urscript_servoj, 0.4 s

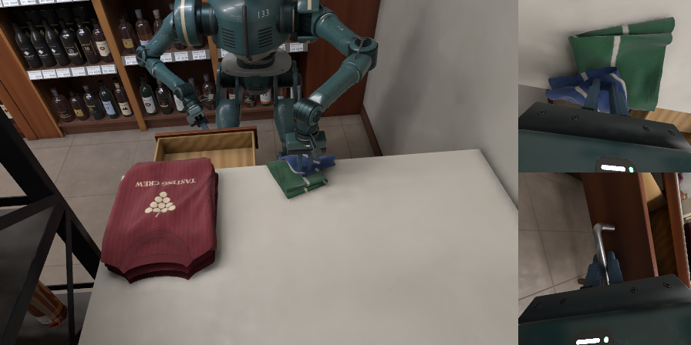R joints -30 47 -19 137 -165 33 -59, 321 -148 703, 67 49 -56, 61 7 79, 12. L joints 92 31 -96 70 -87 86 44, 575 200 820, 1 0 -100, 9 -100 0, 18. Torso joints 266. Base. Camera 1390 162 1678, -67 -9 -73, -6 100 -6
servoj([-0.5230, 0.8165, -0.3296, 2.3995, -2.8756, 0.5805, -1.0376]) # right
rq_move(228) # right
servoj([1.6034, 0.5391, -1.6720, 1.2147, -1.5176, 1.4936, 0.7660]) # left
rq_move(214) # left
set_torso([0.266])
set_base([0.000, 0.000, 0.0000])

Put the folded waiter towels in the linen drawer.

servoj([-0.6071, 0.7986, -0.2918, 2.4226, -2.8791, 0.5615, -1.0683]) # right
rq_move(255) # right
servoj([1.6034, 0.5397, -1.6724, 1.2168, -1.5186, 1.4926, 0.7676]) # left
set_base([0.000, 0.000, 0.0002])
